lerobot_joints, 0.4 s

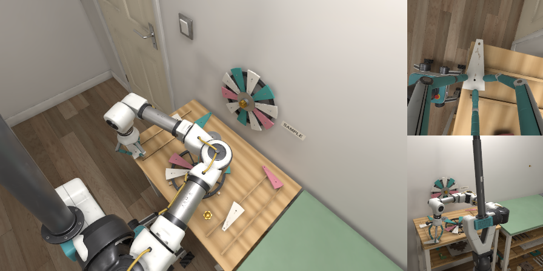R joints 104 -7 -84 99 -91 89 -54, 340 243 27, 1 13 -99, 94 -34 -3, 37, tips 0 -25 197, 20 16 198, -20 12 198. Torso joints 184. Camera 223 -313 867, 40 39 -83, 71 -71 1
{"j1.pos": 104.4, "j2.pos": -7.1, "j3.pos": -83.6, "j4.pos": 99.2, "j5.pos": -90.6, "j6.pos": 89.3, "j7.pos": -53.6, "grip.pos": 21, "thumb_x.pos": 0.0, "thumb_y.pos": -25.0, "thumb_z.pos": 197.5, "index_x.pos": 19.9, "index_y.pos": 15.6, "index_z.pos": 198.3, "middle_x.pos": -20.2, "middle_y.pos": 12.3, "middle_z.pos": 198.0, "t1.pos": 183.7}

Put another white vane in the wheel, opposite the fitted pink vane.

{"j1.pos": 107.3, "j2.pos": 0.0, "j3.pos": -79.4, "j4.pos": 102.6, "j5.pos": -85.6, "j6.pos": 93.6, "j7.pos": -57.4, "grip.pos": 12, "thumb_x.pos": 0.0, "thumb_y.pos": 9.3, "thumb_z.pos": 184.0, "index_x.pos": -23.7, "index_y.pos": -13.9, "index_z.pos": 175.2, "middle_x.pos": 22.3, "middle_y.pos": -12.6, "middle_z.pos": 176.0, "t1.pos": 183.8}
